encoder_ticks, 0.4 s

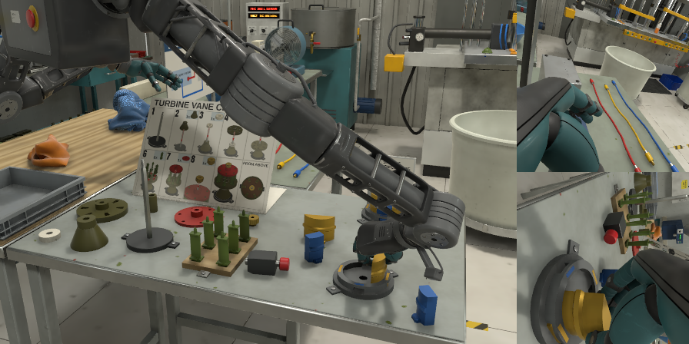R joints 1 61 -23 43 -49 86 -11, 334 -581 64, 61 32 -72, -49 87 -4, 17, tips 16 28 124, 24 61 126, 6 61 125, -10 43 56. L joints -27 17 26 130 60 -55 30, 425 311 287, 33 -72 -61, -91 -41 -1, 96, tips 15 12 123, 21 -106 124, 4 -106 125, -13 -107 122. Torso joints 517. Camera -445 -1099 580, 62 70 -34, 75 -67 -1
2058,2746,1784,2543,1489,3023,1918,17,16,28,124,24,61,126,6,61,125,-10,43,56,1741,2244,2342,3526,2727,1417,2384,96,15,12,123,21,-106,124,4,-106,125,-13,-107,122,517

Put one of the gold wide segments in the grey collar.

2040,2758,1791,2561,1499,3017,1922,34,16,17,124,23,73,126,6,73,125,-10,42,58,1741,2243,2342,3526,2727,1417,2384,96,15,12,123,21,-106,124,4,-106,125,-13,-107,122,517
